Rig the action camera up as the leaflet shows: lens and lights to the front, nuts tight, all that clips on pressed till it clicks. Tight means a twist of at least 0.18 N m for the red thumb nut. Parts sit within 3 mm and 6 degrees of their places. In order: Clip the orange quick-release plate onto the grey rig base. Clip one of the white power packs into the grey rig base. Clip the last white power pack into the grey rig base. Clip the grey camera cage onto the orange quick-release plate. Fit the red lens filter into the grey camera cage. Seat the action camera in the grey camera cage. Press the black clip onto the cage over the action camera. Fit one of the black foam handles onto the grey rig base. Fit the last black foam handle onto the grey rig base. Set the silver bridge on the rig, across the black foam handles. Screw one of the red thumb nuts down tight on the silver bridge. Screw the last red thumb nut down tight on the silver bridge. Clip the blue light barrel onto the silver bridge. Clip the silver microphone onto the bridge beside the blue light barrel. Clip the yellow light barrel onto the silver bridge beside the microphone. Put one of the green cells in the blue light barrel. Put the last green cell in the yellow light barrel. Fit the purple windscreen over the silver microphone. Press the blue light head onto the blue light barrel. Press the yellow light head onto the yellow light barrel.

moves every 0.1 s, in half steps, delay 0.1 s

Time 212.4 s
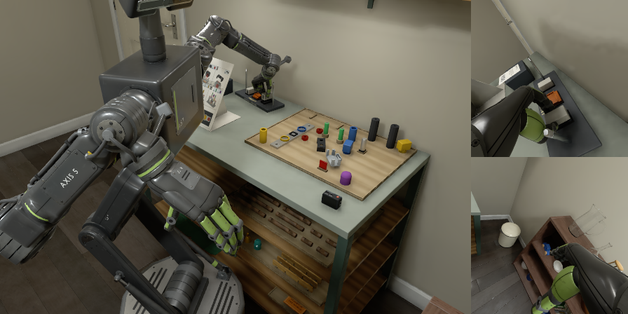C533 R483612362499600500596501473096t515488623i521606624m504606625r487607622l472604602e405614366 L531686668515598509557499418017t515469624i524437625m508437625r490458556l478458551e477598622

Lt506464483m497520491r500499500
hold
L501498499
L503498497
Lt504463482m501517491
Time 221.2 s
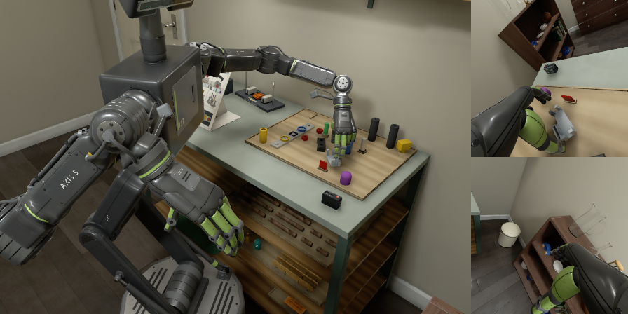C533 R483612362499600500596501473096t515488623i521606624m504606625r487607622l472604602e405614366 L587682538498600500503500600087t515504624i524403625m506402625r490460566l479461560e525617591

Le508476497
hold
hold
hold
L497510503500500497500
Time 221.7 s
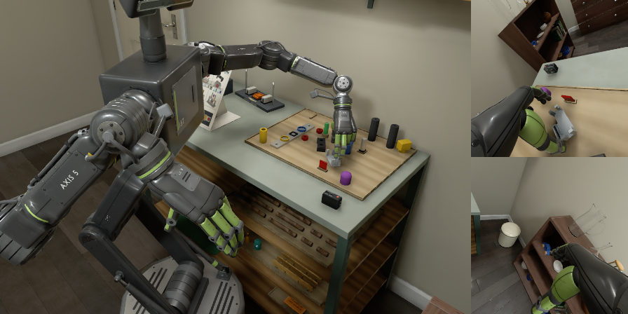C533 R483612362499600500596501473096t515488623i521606624m504606625r487607622l472604602e405614366 L587681538498600500503501600087t515504624i524403625m506402625r490460566l479461560e526613591

L499522504
L499526504
L499526501
L497524500
L497520500t500493500i500506500m500506500
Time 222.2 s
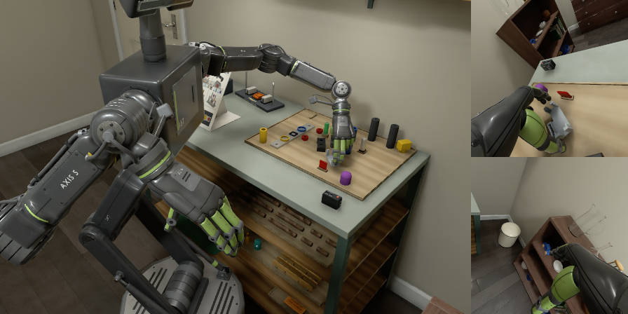C533 R483612362499600500596501473096t515488623i521606624m504606625r487607622l472604602e405614366 L587688538499600500503500600087t515504624i524403625m506402625r490460566l479461560e526615590

L499510501t500487500i500512500m500512500
Lt500487500i500512500m500512500
Lt500498500i500501500m500501500
Lt501485500i499506500m500504499r500500499l500500499
Lt502468497i498514500m500511498r500500497l501500497
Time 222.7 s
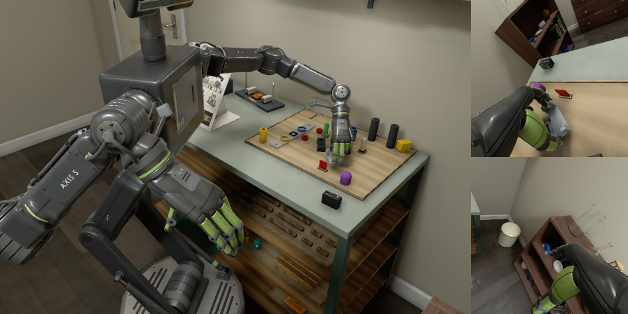C533 R483612362499600500596501473096t515488623i521606624m504606625r487607622l472604602e405614366 L587690538499600500503500600069t515495624i524410625m506411625r490460566l479461560e527617589

L499494501t503458493i498522499m500519497
L497472503r500500497
L496446507500496500500t503458490i499525497m500522496r500500497l501500497
L487424529501474499500e462454555
L472414553500450500500i498525498r500500497e434446583
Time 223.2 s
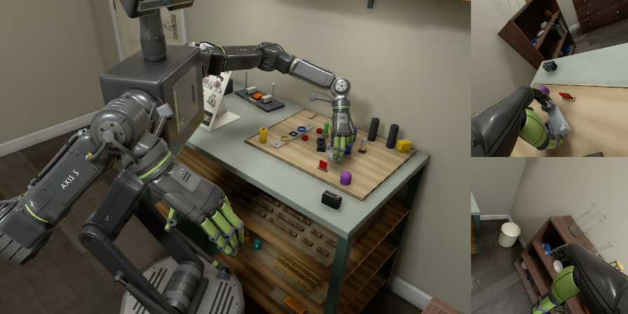C533 R483612362499600500596501473096t515488623i521606624m504606625r487607622l472604602e405614366 L586682540499600500500500600066t515493625i524411625m507413625r491460561l480461556e525614592

L464406571499436499500i498524498m499520496r500500497l500500498e413448591
L460410575499430499500t504459491i498522498l500500498
L462410576499428501500t504463493i498520498m499517497r499499498
L463410575499428501500t503467495i498518499m499515498r499499498l500499499
L463410575499428501500t503470496i499517499m500514498l500499499
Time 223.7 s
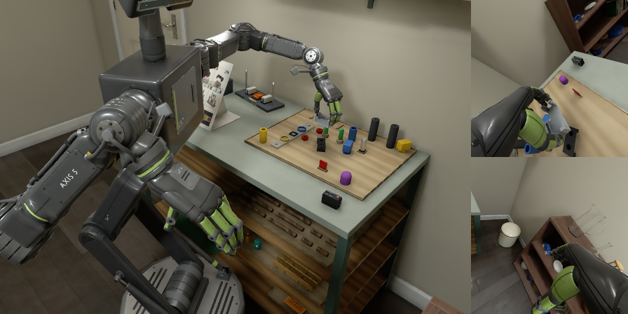C533 R483612362499600500596501473096t515488623i521606624m504606625r487607622l472604602e405614366 L577658559500600500441501581066t515493624i524411625m506413625r490460558l479461553e502602614

L460410575499428501500t502472497i499516500m500513499r500499499
L460410575499428501500t502473497i499515500m500512499l500499499
L462410576500428503500r500498499
L465414574500430503500t503466495i499519499m499515497l500499499
L467418568500434503500t503460492i498522498m499519496e475508504
